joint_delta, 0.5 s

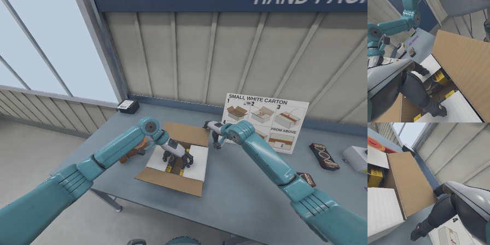R joints 34 26 -34 99 27 -61 15, 555 -137 129, 20 9 -98, 90 38 22, 96, tips 15 -12 123, 20 107 124, 4 106 125. L joints 48 20 -52 89 76 -80 -53, 418 31 109, 0 -1 -100, 22 98 -1, 96, tips 16 10 123, 21 -101 126, 5 -107 125. Torso joints 406. Base. Head 0 42. Camera 122 0 619, 74 0 -67, 0 -100 0

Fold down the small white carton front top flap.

R494552503603584454465499t500500500i503496502m500500499 L499500500498500501498500t499496500i500496498m499501500 B500500500
